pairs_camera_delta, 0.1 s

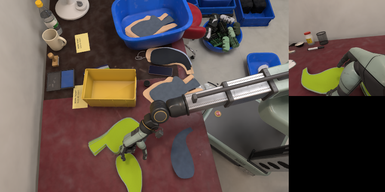R -43 256 798, 6 91 42, -100 6 0, 47, tips 15 4 125, 15 89 125, 7 43 74, -10 40 66. Camera 911, -2 -37 -93

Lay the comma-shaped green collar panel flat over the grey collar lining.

position x=-26 y=+0 z=-1 rotation rx=-0.3 ry=-1.2 rz=-2.4 index index_x=+0 index_y=+0 index_z=+0 middle middle_x=+0 middle_y=+0 middle_z=+0 ring ring_x=+0 ring_y=+0 ring_z=-1
